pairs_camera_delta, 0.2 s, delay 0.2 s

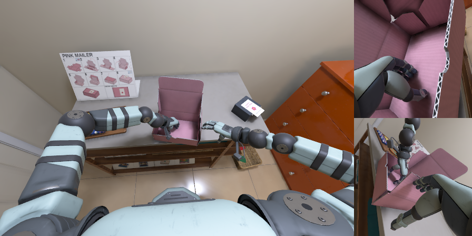R 163 79 629, -31 36 88, -71 -70 4, 81, tips 13 -11 103, 18 89 104, 3 90 105, -11 90 102. L -23 70 775, -3 59 80, -71 55 -44, 40, tips 12 -13 105, 18 -65 105, 3 -66 105, -11 -66 102. Base. Head -4 56. Camera 1497, 0 -56 -83

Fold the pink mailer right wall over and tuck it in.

R: position x=-20 y=-10 z=-2 rotation rx=-7.3 ry=+0.3 rz=-1.2 thumb thumb_x=+0 thumb_y=+0 thumb_z=+0 index index_x=-1 index_y=-1 index_z=+0 middle middle_x=+0 middle_y=+1 middle_z=+0 ring ring_x=-1 ring_y=+1 ring_z=+0 | L: position x=-6 y=+14 z=+10 rotation rx=-1.9 ry=-1.5 rz=+1.1 grip=+2 thumb thumb_x=+0 thumb_y=+0 thumb_z=+0 index index_x=+0 index_y=-3 index_z=+1 middle middle_x=+0 middle_y=+0 middle_z=+1 ring ring_x=+0 ring_y=-1 ring_z=+0
